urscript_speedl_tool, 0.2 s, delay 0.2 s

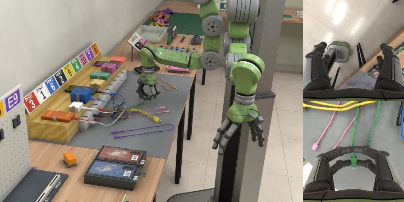R 2 851 1934, 0 100 -1, -86 0 51, 0, tips 18 -8 131, 18 5 132, -18 14 129, -18 -13 130. L 294 638 1112, 0 100 0, -93 0 -38, 126, tips 18 74 147, 18 -74 147, -18 -74 147, -18 74 147. Base. Camera 893, 1 41 91, 100 -3 0

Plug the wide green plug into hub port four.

speedl(in_tool([0.030, 0.067, -0.037, 0.01, 0.02, -1.13]), a=5) # right
rq_move(255) # right
set_thumb([0.000, 0.000, 0.000]) # right
set_index([0.000, 0.000, 0.000]) # right
set_middle([0.000, 0.000, 0.000]) # right
set_ring([0.000, 0.000, 0.000]) # right
speedl(in_tool([0.000, 0.000, 0.000, 0.00, 0.00, 0.00]), a=5) # left
rq_move(0) # left
set_thumb([0.000, 0.000, 0.000]) # left
set_index([0.000, 0.000, 0.000]) # left
set_middle([0.000, 0.000, 0.000]) # left
set_ring([0.000, 0.000, 0.000]) # left
set_base([0.000, 0.000, 0.00])
